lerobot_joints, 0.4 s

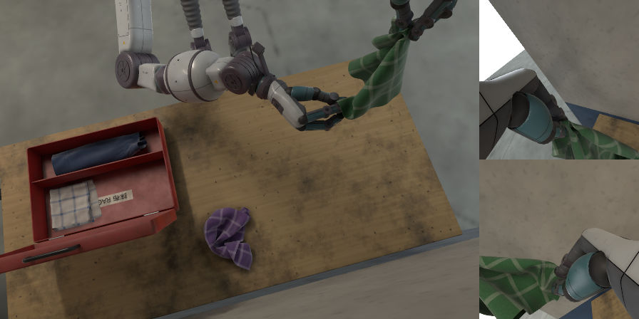R joints 82 19 -41 98 32 -37 109, 882 121 1260, 25 97 0, 97 -25 0, 0, tips 21 51 154, 30 64 155, 6 62 154. L joints 147 27 -86 72 58 -110 78, 860 215 1470, 17 12 -98, -65 -73 -21, 0, tips 21 -47 154, 30 -64 155, 5 -61 154. Torso joints 443. Base. Camera 1165 -187 2020, -29 6 -96, 30 95 -4
{"right_j1.pos": 82.2, "right_j2.pos": 19.3, "right_j3.pos": -41.0, "right_j4.pos": 97.5, "right_j5.pos": 31.8, "right_j6.pos": -36.7, "right_j7.pos": 109.2, "right_grip.pos": 0, "right_thumb_x.pos": 20.8, "right_thumb_y.pos": 50.8, "right_thumb_z.pos": 153.8, "right_index_x.pos": 29.9, "right_index_y.pos": 64.4, "right_index_z.pos": 155.5, "right_middle_x.pos": 6.0, "right_middle_y.pos": 62.5, "right_middle_z.pos": 153.9, "left_j1.pos": 146.6, "left_j2.pos": 27.5, "left_j3.pos": -85.7, "left_j4.pos": 72.0, "left_j5.pos": 58.2, "left_j6.pos": -109.9, "left_j7.pos": 77.6, "left_grip.pos": 0, "left_thumb_x.pos": 20.5, "left_thumb_y.pos": -47.5, "left_thumb_z.pos": 154.3, "left_index_x.pos": 30.1, "left_index_y.pos": -63.7, "left_index_z.pos": 155.2, "left_middle_x.pos": 5.1, "left_middle_y.pos": -61.2, "left_middle_z.pos": 154.1, "t1.pos": 443.3, "forward.pos": 0.0, "left.pos": 0.0, "turn_left.pos": 0.0}

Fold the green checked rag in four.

{"right_j1.pos": 94.7, "right_j2.pos": 26.5, "right_j3.pos": -47.4, "right_j4.pos": 96.9, "right_j5.pos": 47.4, "right_j6.pos": -48.5, "right_j7.pos": 99.8, "right_grip.pos": 0, "right_thumb_x.pos": 25.1, "right_thumb_y.pos": 85.2, "right_thumb_z.pos": 138.4, "right_index_x.pos": 28.4, "right_index_y.pos": 39.9, "right_index_z.pos": 144.6, "right_middle_x.pos": 6.7, "right_middle_y.pos": 53.8, "right_middle_z.pos": 149.4, "left_j1.pos": 145.1, "left_j2.pos": 32.3, "left_j3.pos": -84.5, "left_j4.pos": 77.7, "left_j5.pos": 60.1, "left_j6.pos": -103.8, "left_j7.pos": 75.8, "left_grip.pos": 0, "left_thumb_x.pos": 25.6, "left_thumb_y.pos": -84.1, "left_thumb_z.pos": 138.4, "left_index_x.pos": 28.3, "left_index_y.pos": -39.5, "left_index_z.pos": 144.7, "left_middle_x.pos": 6.5, "left_middle_y.pos": -52.0, "left_middle_z.pos": 149.1, "t1.pos": 443.2, "forward.pos": 0.1, "left.pos": 0.0, "turn_left.pos": 0.0}
